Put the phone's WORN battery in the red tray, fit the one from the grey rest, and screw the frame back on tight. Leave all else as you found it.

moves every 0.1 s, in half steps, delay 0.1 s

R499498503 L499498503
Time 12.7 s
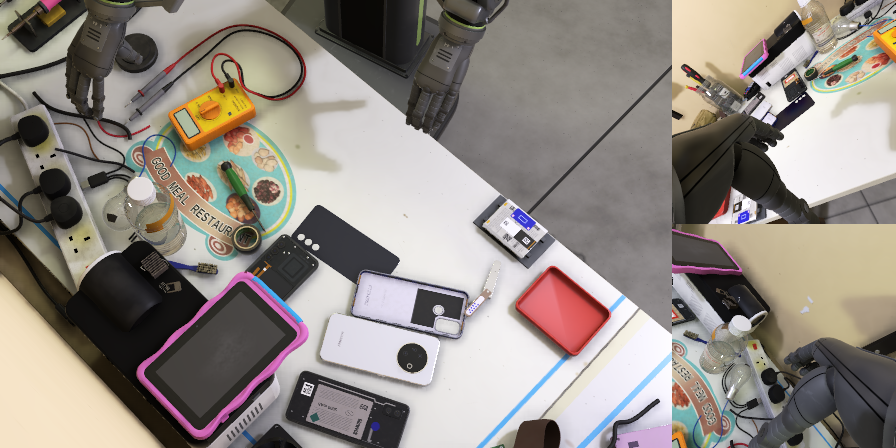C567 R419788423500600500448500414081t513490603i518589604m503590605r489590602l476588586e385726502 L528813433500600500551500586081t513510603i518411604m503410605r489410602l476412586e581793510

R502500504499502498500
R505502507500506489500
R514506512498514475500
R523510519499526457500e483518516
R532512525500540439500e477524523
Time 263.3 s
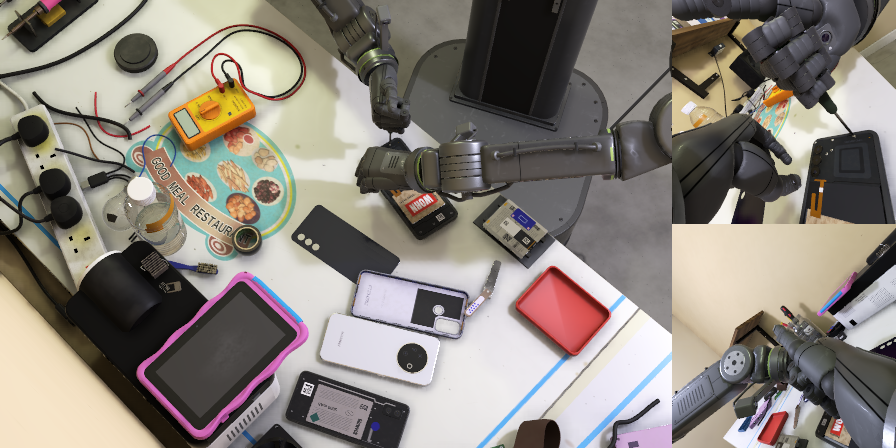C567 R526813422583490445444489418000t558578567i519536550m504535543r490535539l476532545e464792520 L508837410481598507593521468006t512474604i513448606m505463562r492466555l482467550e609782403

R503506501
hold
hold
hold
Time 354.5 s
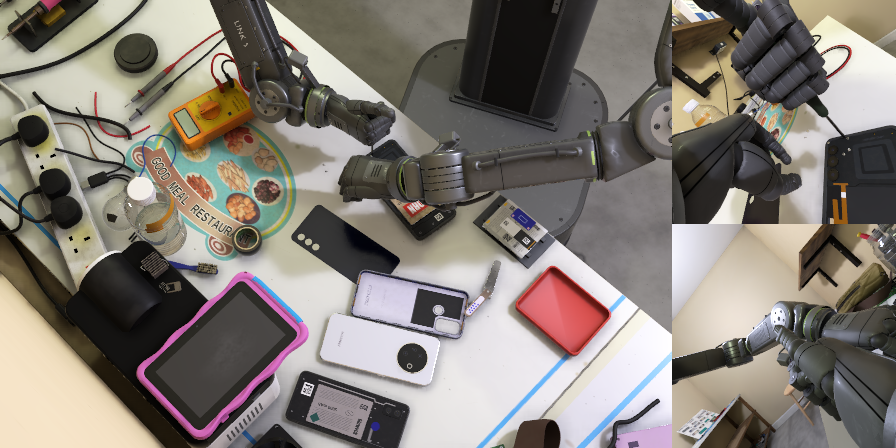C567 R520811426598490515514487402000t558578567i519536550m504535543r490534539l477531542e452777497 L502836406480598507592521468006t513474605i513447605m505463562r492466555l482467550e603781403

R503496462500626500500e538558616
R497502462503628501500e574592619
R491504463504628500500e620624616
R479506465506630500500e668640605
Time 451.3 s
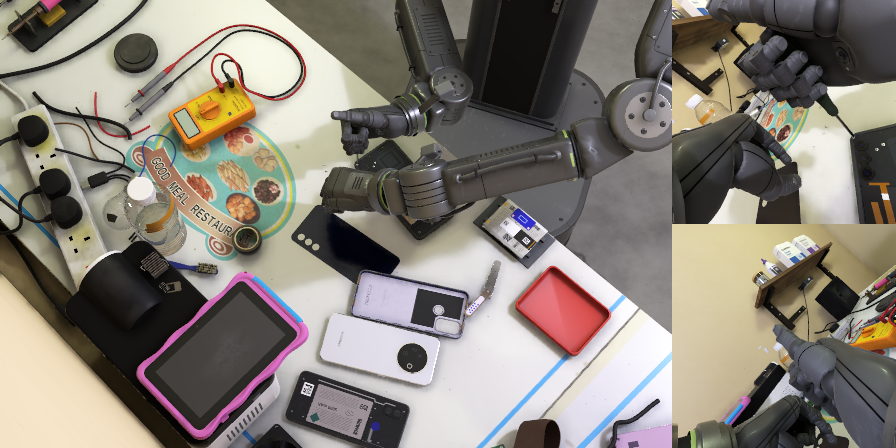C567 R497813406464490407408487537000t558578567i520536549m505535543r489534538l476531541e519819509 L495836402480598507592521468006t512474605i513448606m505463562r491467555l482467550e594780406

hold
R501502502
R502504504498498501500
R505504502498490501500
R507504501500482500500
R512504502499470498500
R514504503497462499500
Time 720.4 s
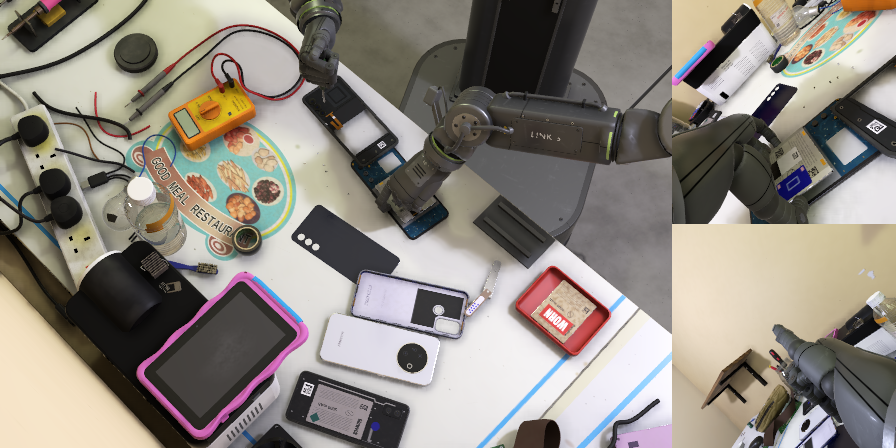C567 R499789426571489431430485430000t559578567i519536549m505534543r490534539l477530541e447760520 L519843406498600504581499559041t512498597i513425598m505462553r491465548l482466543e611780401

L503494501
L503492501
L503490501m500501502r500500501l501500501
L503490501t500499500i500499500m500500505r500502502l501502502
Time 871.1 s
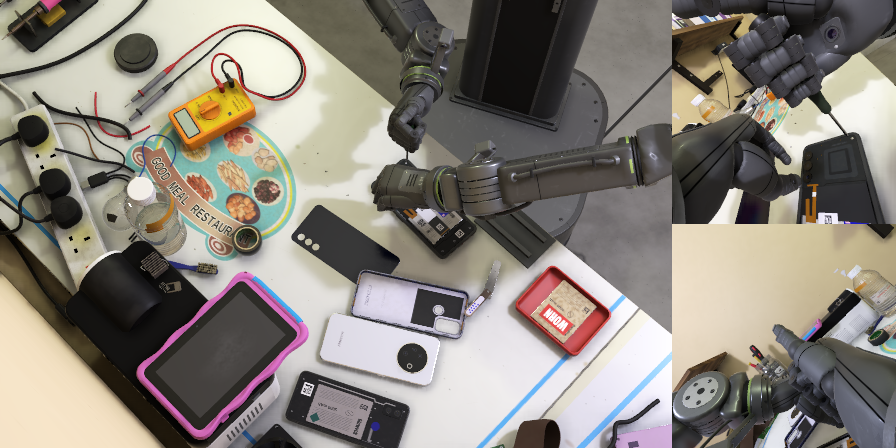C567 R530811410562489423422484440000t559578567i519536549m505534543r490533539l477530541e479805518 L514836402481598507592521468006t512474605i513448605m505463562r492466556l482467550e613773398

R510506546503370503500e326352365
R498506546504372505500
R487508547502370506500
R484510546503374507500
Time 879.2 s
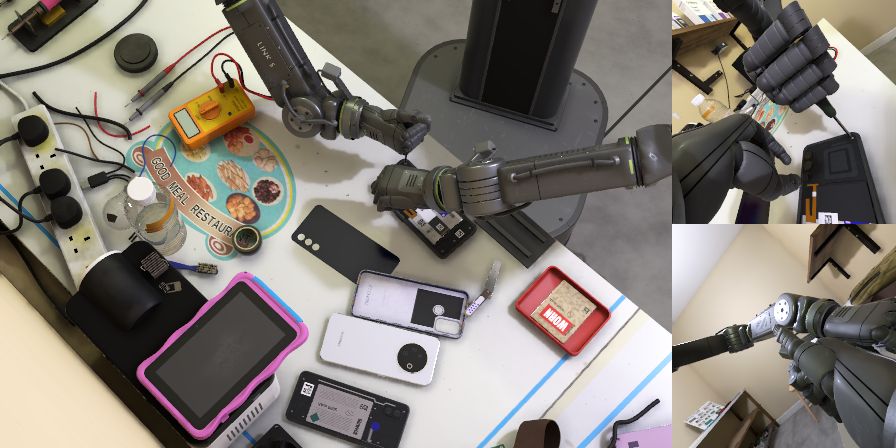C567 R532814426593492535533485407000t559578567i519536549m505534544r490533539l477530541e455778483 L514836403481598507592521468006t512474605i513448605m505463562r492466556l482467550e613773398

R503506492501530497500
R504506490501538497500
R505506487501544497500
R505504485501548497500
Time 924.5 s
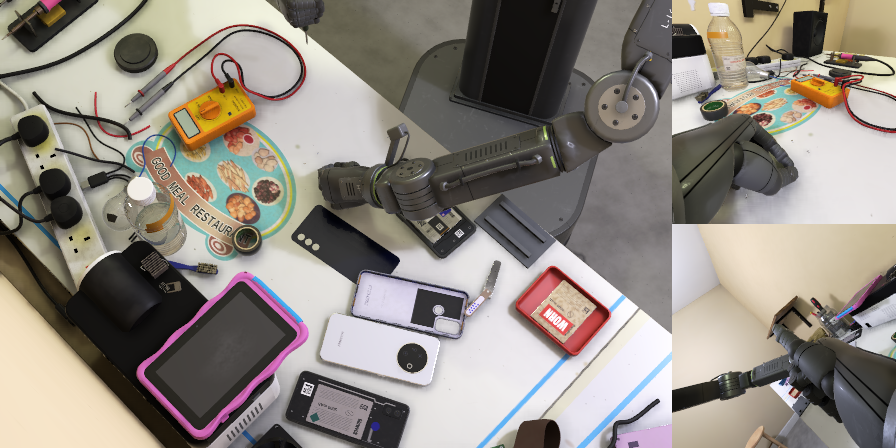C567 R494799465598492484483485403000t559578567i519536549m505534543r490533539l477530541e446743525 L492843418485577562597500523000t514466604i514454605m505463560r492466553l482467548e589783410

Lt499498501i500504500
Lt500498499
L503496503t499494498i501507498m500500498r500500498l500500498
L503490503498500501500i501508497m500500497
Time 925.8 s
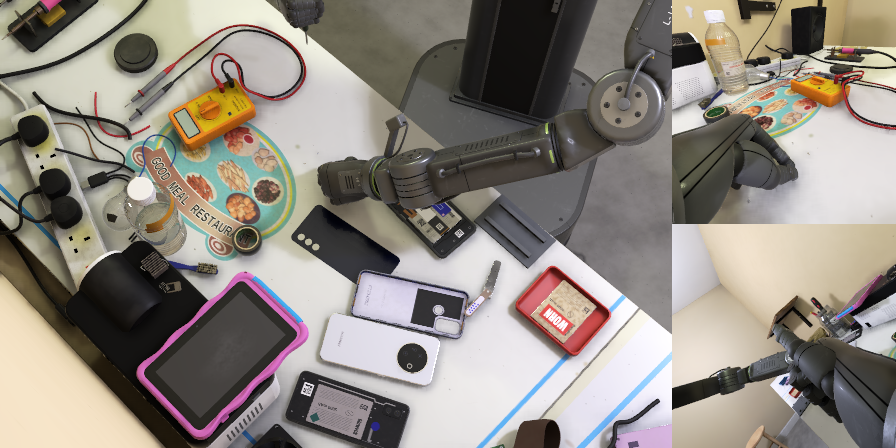C567 R494799465598492484483484403000t559578567i519536549m505534543r490533539l477530541e446743525 L492842418486581557597500523000t513465605i514456606m505463557r492465551l482466546e589779407

hold
hold
R527504465500516500500 L501488497i501504499
R551512426500532500500 L501476491498502501500t500500499i500500499m500500501r500500502l500500501
R570516399500544500500 L509472481491508504500t500506500i499494500m500500504r500501502
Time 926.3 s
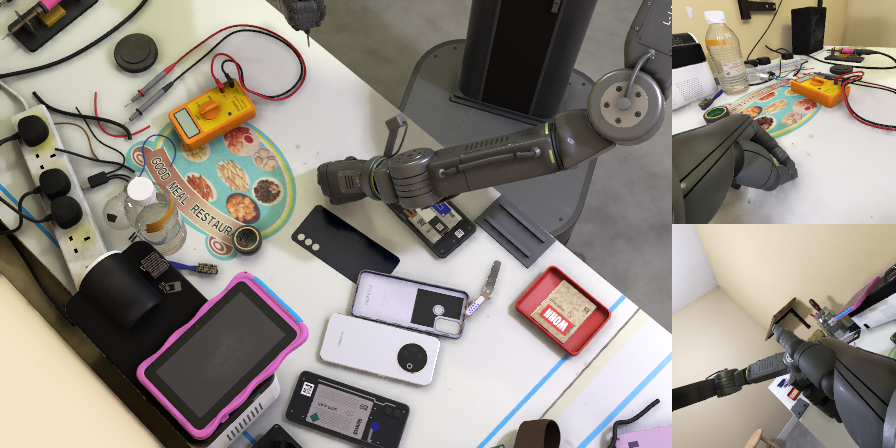C567 R498800459597491476475484404000t559578567i519536549m505534543r490533539l477530541e446746525 L492840418486581557597500523000t513465604i514455606m505463557r492466551l482466546e589778407

R574516391500548500500 L523476471482514508500t500510500i499491500m500500505r500502503l500500501
R574516391501550502500 L539484464470522512500r500501503l500500501
R572516392501550502500 L549490462462530514500i499495500l500500501
R572518392503550501500 L557492459457534516500l500501503
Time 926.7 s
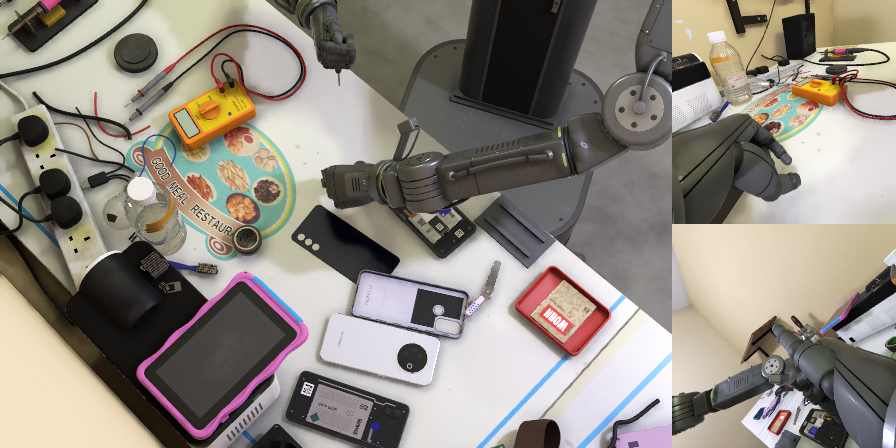C567 R509803439586491450449484415000t559578567i519536549m505534543r490533539l477530541e451766526 L497838411487588545599509511007t513474604i513447606m505463562r492467555l482466547e595776403

R570518393503548501500 L558492458455536517500
R570518393503548501500 L558494456455536517500e553492482
R568518393503550501500 L558494458457536516500
R566518394503550501500 L558494456457534516500
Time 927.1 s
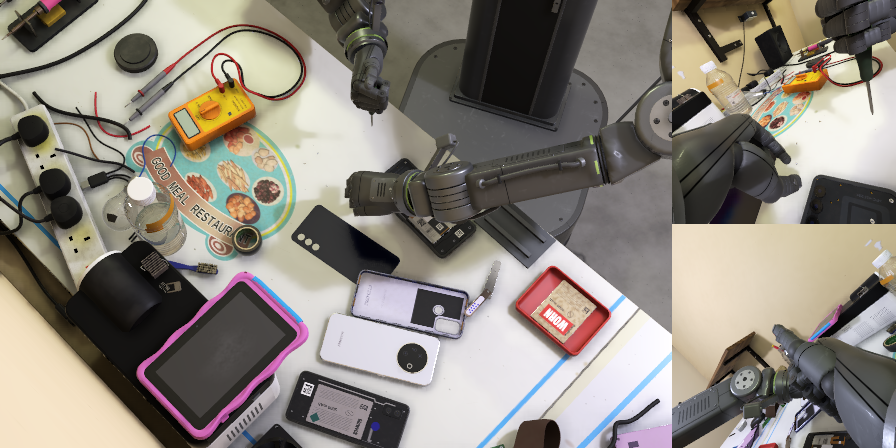C567 R520806420568491428427484433000t559578567i519536549m505534543r490533539l477530541e466793523 L506837403485596523597518486008t513475604i513446605m505463562r492467555l482467550e604775400

R564518399503548501500e641622443 L557496459459532515500
R549516425503534501500 L540496472470522511500t500499500
R531516455 L522498486485512506500
R514516481
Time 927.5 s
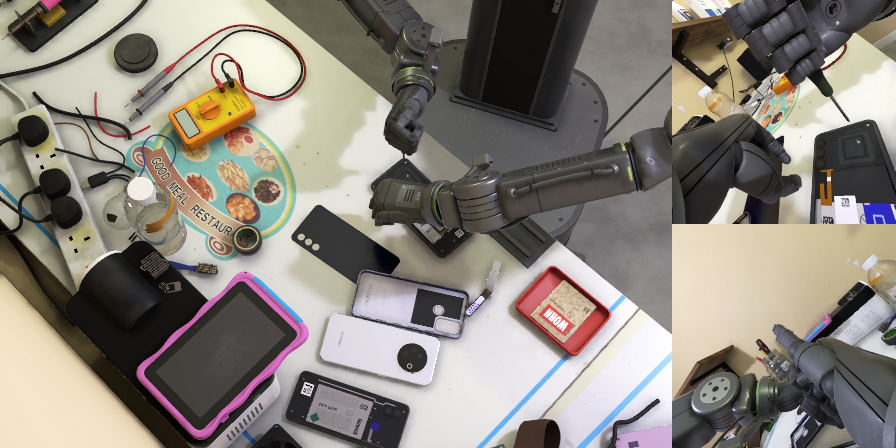C567 R528809405551492415415485450000t559578567i519536549m505534543r490533539l477530541e485809515 L514836397480598507592521468007t513474604i513446605m505463562r492467555l482467550e612775399

R505514496
R503510501
R503506501
hold
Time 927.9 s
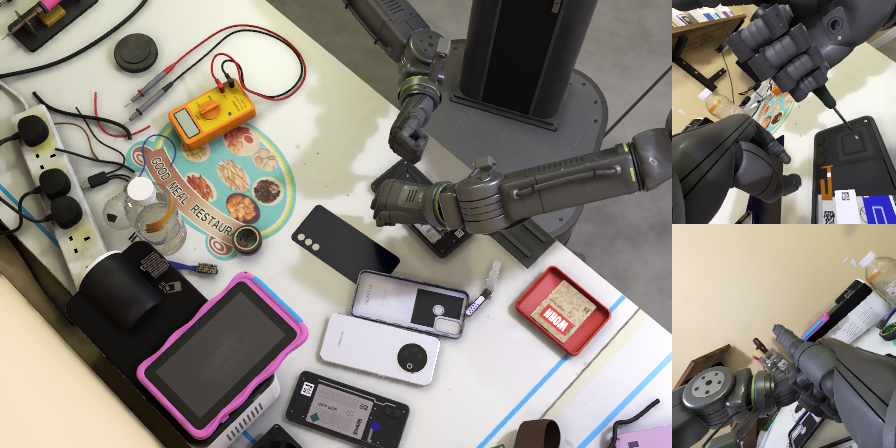C567 R528811404551492414414485451000t559578567i519536549m505534543r490533539l477530541e487810514 L514836397480598507592521468007t513474604i513446605m505463562r492467555l482467550e612775399

R501500502
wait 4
R501500502
hold
hold
hold
R501500502
R500502500
R500504500
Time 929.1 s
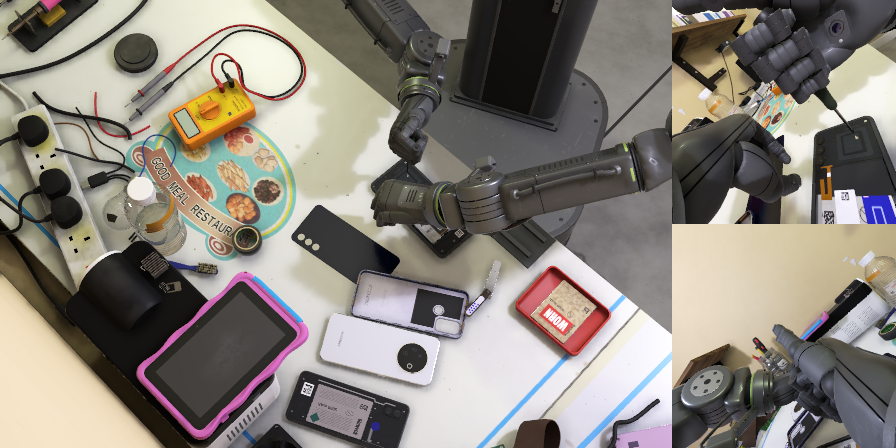C567 R528812404551492414414485451000t559578567i519536549m505534543r490533539l477530541e487810514 L514836397480598507592521468007t513474604i513446605m505463562r492467555l482467550e612775399

R500504500
R501504502
hold
R501502502
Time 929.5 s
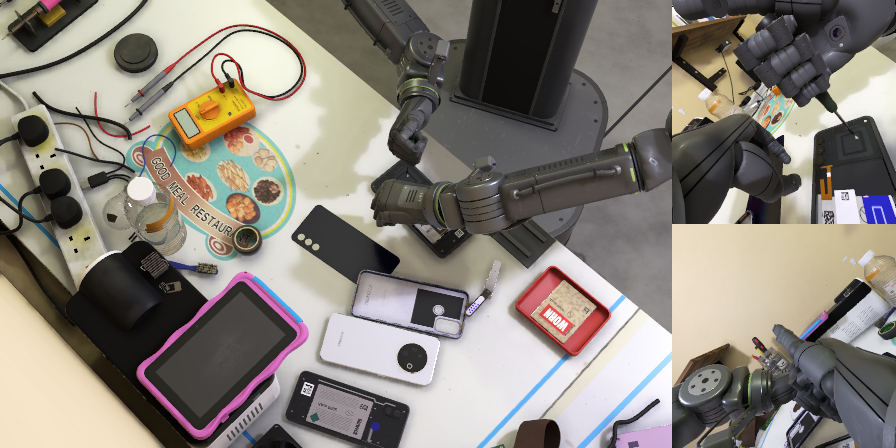C567 R528813404551492414414485451000t559578567i519536549m505534543r490533539l477530541e487810514 L514836397480598507592521468007t513474604i513446605m505463562r492467555l482467550e612775399

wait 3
R503498501
hold
hold
R503498501
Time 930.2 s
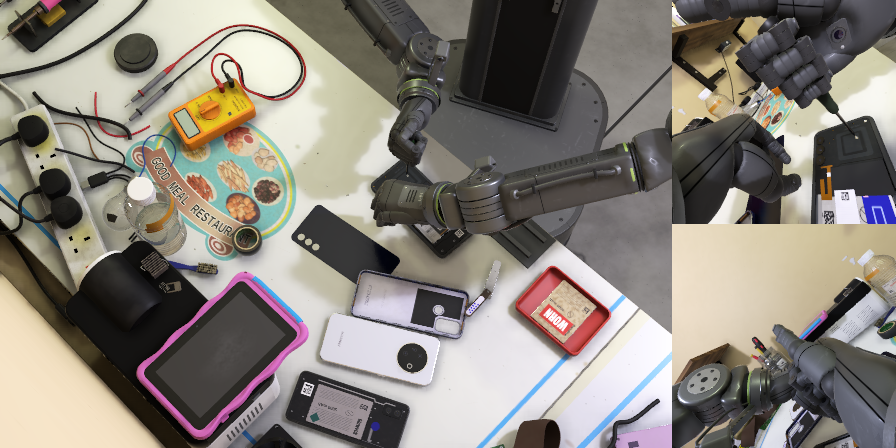C567 R528813404551492414414485451000t559578567i519536549m505534543r490533539l477530541e487810514 L514836397480598507592521468007t513474604i513446605m505463562r492467555l482467550e612775399

hold
R503500501
hold
hold
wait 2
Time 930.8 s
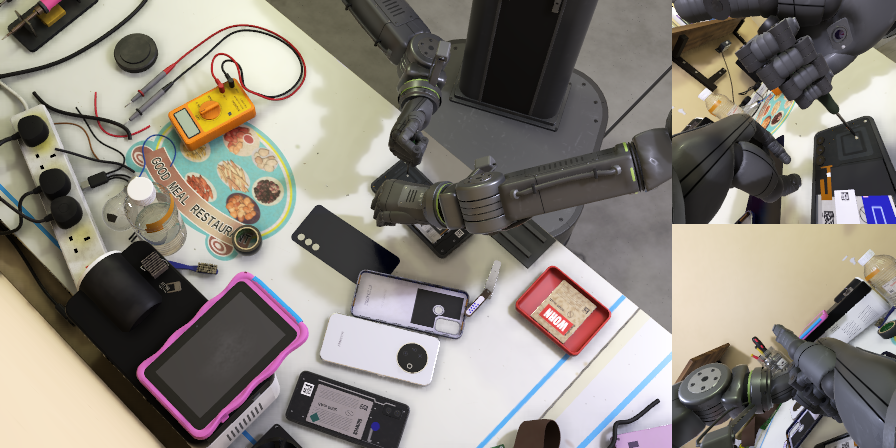C567 R528813404551492414414485451000t559578567i519536549m505534543r490533539l477530541e487810513 L514836397480598507592521468007t513474604i513446605m505463562r492467555l482467550e612775399

R500496500
R501494502
R501492502
R501492502
R503492501
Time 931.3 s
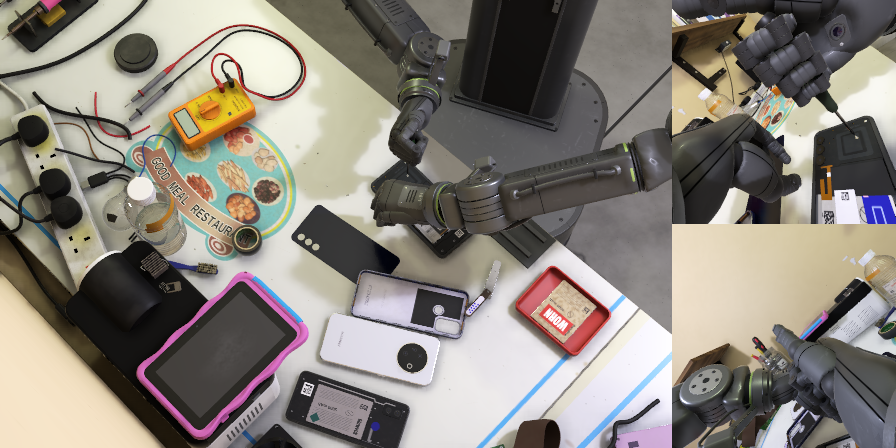C567 R528812404551492414414485451000t559578567i519536549m505534543r490533539l477530541e487810514 L514836397480598507592521468007t513474604i513446605m505463562r492467555l482467550e612775399

hold
hold
R501496502
hold
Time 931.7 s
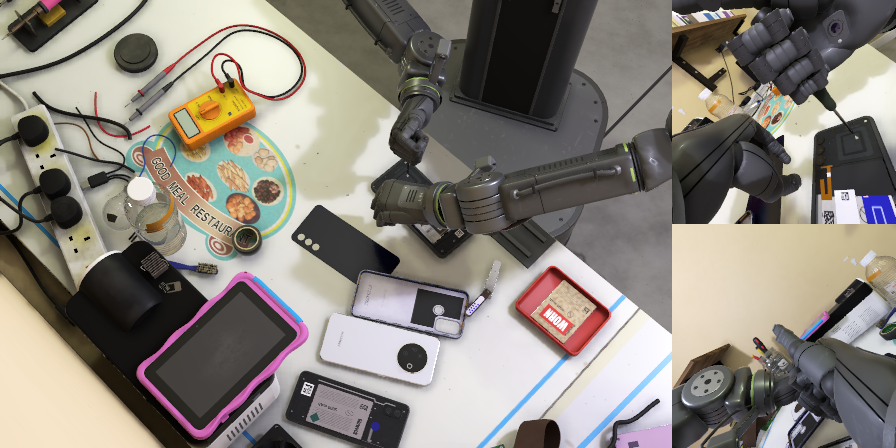C567 R528811404551492414414485451000t559578567i519536549m505534543r490533539l477530541e487810514 L514836397480598507592521468007t513474604i513446605m505463562r492467555l482467550e612775399

hold
hold
R502502506
R504506509
R504510509
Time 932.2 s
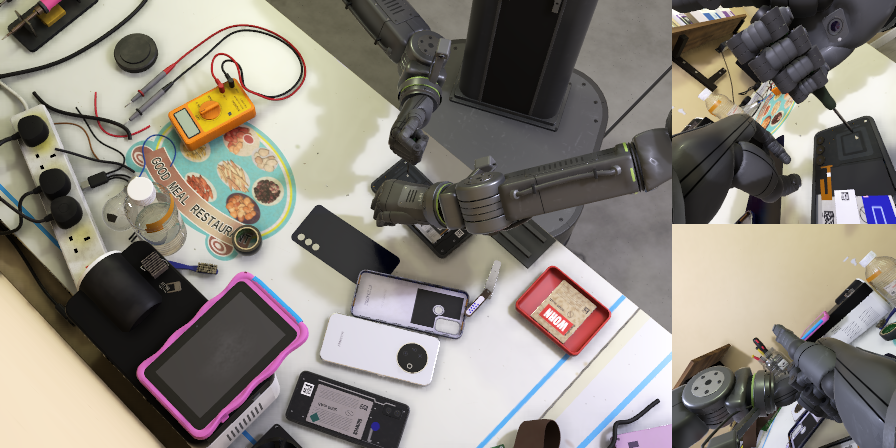C567 R528812404551492414414485451000t559578567i519536549m505534543r490533539l477530541e487810514 L514836397480598507592521468007t513474604i513446605m505463562r492467555l482467550e612775399

R502510506
R501508502
R500506500
hold
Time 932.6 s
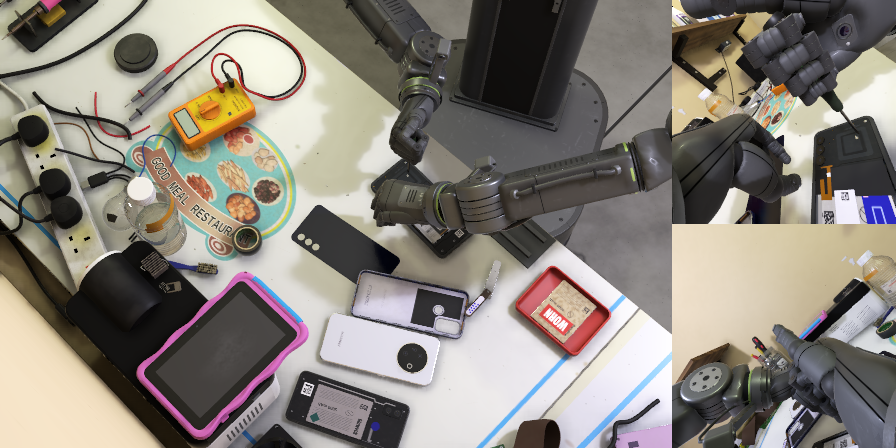C567 R529813405551492414414485451000t559578567i519536549m505534543r490533539l477530541e487810514 L514836397480598507592521468007t513474604i513446605m505463562r492467555l482467550e612775399

R499500498
hold
hold
R500500500
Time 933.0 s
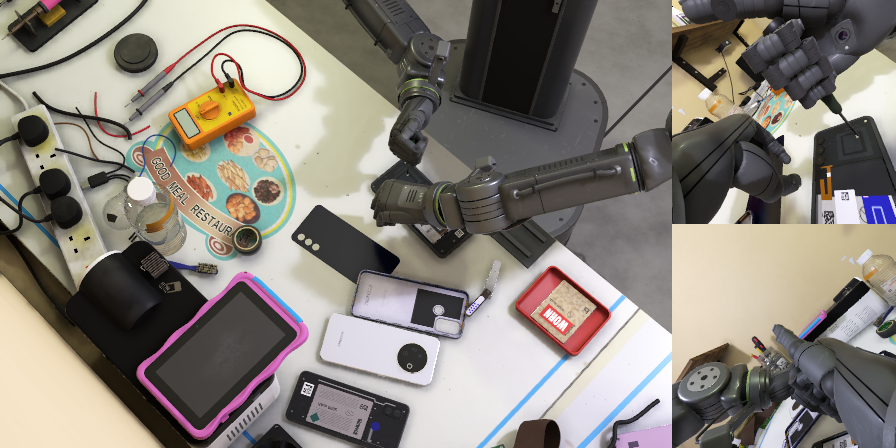C567 R528814404551492414414485451000t559578567i519536549m505534543r490533539l477530541e487810514 L514836397480598507592521468007t513474604i513446605m505463562r492467555l482467550e612775399

hold
hold
hold
R501498502
hold
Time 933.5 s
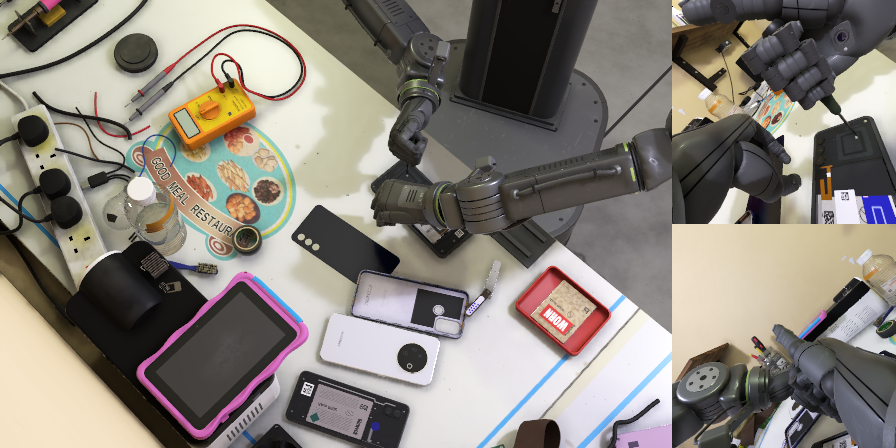C567 R528814404551492414414485451000t559578567i519536549m505534543r490533539l477530541e487810514 L514836397480598507592521468007t513474604i513446605m505463562r492467555l482467550e612775399

R501496502
R503494501
R503492501
R503492501
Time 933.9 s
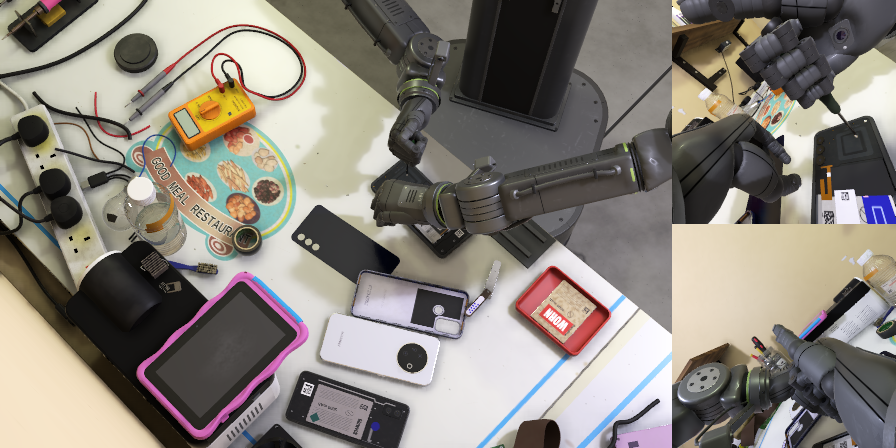C567 R528813404551492414414485451000t559578567i519536549m505534543r490533539l477530541e487810514 L514836397480598507592521468007t513474604i513446605m505463562r492467555l482467550e612775399

R501492502
R501492502
R501490502
R501490502
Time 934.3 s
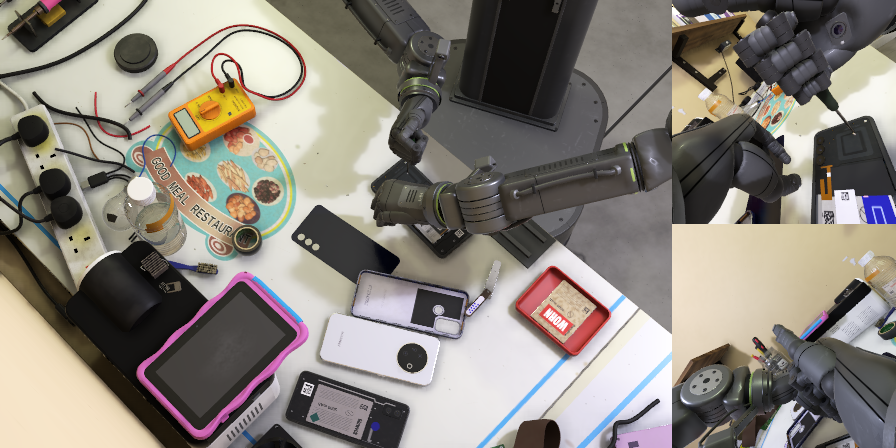C567 R528812404551492414414485451000t559578567i519536549m505534543r490533539l477530541e487810514 L514836397480598507592521468007t513474604i513446605m505463562r492467555l482467550e612775399

hold
hold
hold
hold
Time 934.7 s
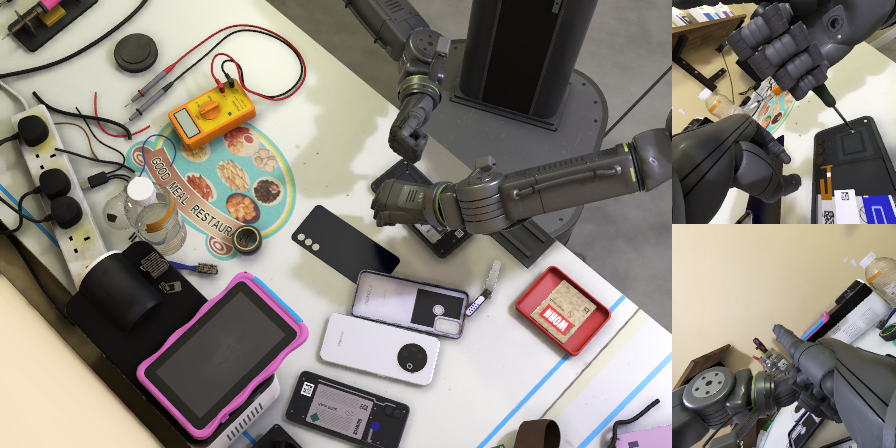C567 R528811404551492414414485451000t559578567i519536549m505534543r490533539l477530541e487810514 L514836397480598507592521468007t513474604i513446605m505463562r492467555l482467550e612775399

hold
R494490507498492501500 L482498514517488493500
R482484514498480501500 L463498526536476487500t500497499i500503499r500499500
R459484530498456501500 L448498537549466484500t500500501i500501500
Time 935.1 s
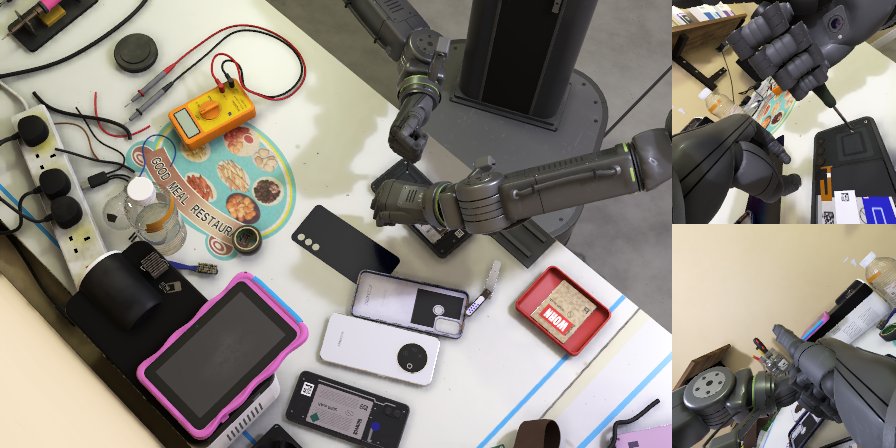C567 R528810405553492416416484449000t559578567i519536549m505534543r490533539l477530541e483808515 L512836398481598511594521472007t513474604i513447605m505463562r492467555l482467550e609775399

R438490543498434501500 L443500539553464482500t500497499i500503499m500501499
R421498555500418500500 L443500541553464482500t500497499i500503499m500500497r499500498l500500498e438506517
R413502561502412499500 L445502540553464482500t500501500i500498500m500500501r499500501l501500500e441506520
R404502562503412501500 L447500540553462482500i500497501m500500501r500500501l500500501
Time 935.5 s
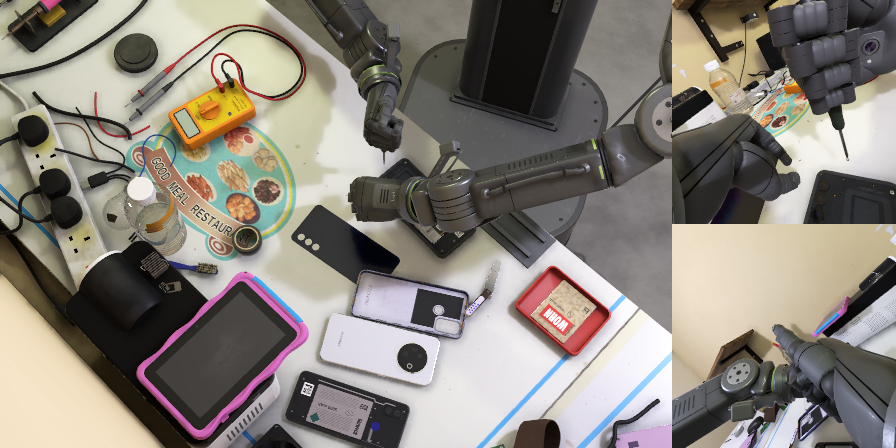C567 R518808413580490441441483421000t559578567i519536549m505534543r490533539l477530541e459787513 L503836405487591538599515499001t513471603i513450604m505463561r492466554l482467549e598776402

R407500563503414501500 L452502540551464483500
R435500547503438503500 L460508539540470487500
R468502527503464503500 L471516538526480494500
R494508502 L482524536512490497500
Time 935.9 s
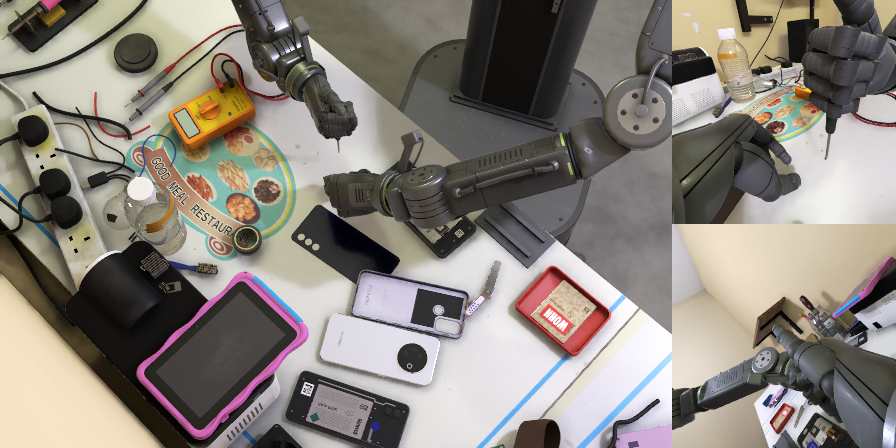C567 R505809423598491480479484403000t559578567i519536549m505534543r490533539l477530541e449772508 L494837412486579560598502521006t513473604i513447605m505463562r492466555l482467550e591779407

R505516487 L491530534
R510520478 L495528524
R510522478 L500522515500500500500
R507518482 L500512506
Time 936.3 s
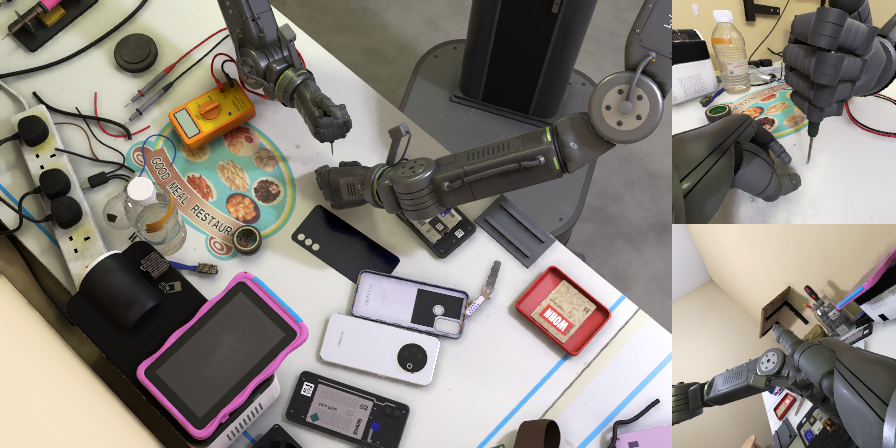C567 R505812421598492484483484403000t559578567i519536549m505534543r490533539l477530541e451776505 L492842418485577562597500523006t513473604i513447605m505463562r492466555l482467550e589782410

R507516486
hold
hold
Li499500500
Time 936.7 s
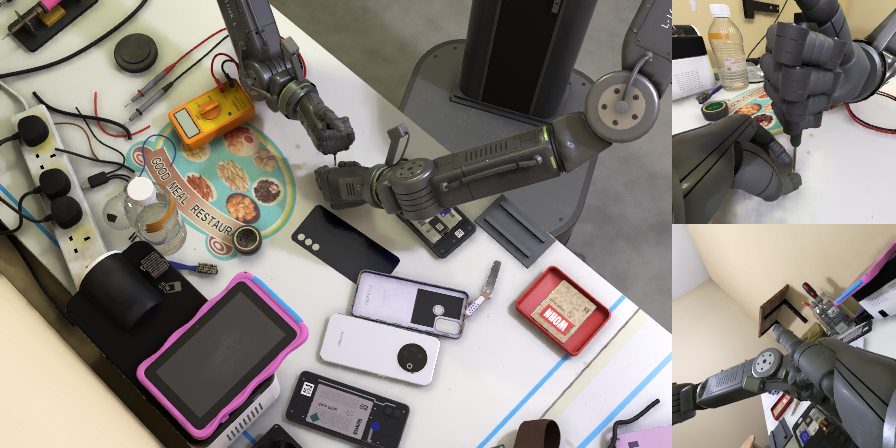C567 R506814419598492484483484403000t559578567i519536549m505534543r490533539l477530541e452778503 L492843418485577562597500524006t514473604i513447605m505463562r492466555l482467550e589783410

Lt498500500
hold
hold
hold
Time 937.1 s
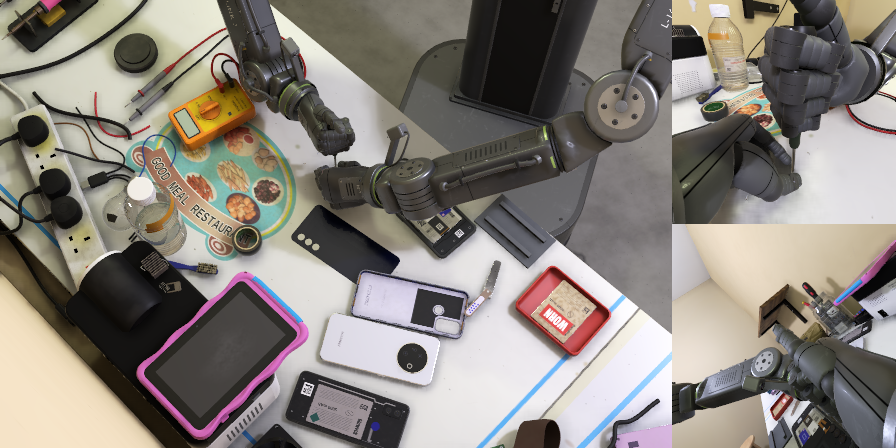C567 R506814419598492484483484403000t559578567i519536549m505534543r490533539l477530541e452778503 L492843418485577562597500523006t513474604i513447605m505463562r492466555l482467550e589783410

hold
hold
R500498500
Lt498500500i500501500
